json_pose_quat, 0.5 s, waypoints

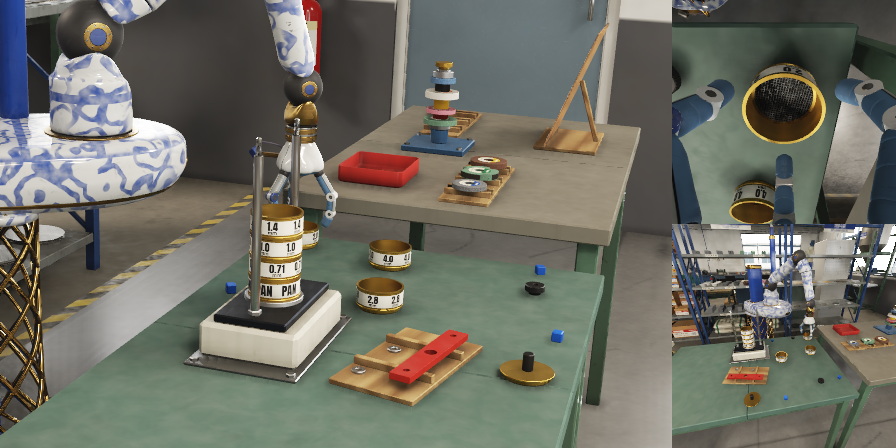R 453 43 798, 0 0 -100, 92 40 0, 93, tips 0 -54 147, 48 28 147, -47 27 147. Base. Camera -175 -1935 1384, 32 90 -28, 95 -32 4
{"arm": {"position": [0.453, 0.043, 0.798], "rotation": [0.000, 0.547, 0.837, 0.000], "gripper": 0.093, "thumb": [0.000, -0.054, 0.147], "index": [0.048, 0.028, 0.147], "middle": [-0.047, 0.027, 0.147]}, "base": [0.000, 0.000, 0.000]}

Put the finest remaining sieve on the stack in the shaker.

{"arm": {"position": [0.455, 0.043, 0.776], "rotation": [-0.003, 0.544, 0.839, 0.000], "gripper": 0.077, "thumb": [0.000, -0.045, 0.147], "index": [0.040, 0.023, 0.147], "middle": [-0.040, 0.023, 0.147]}}
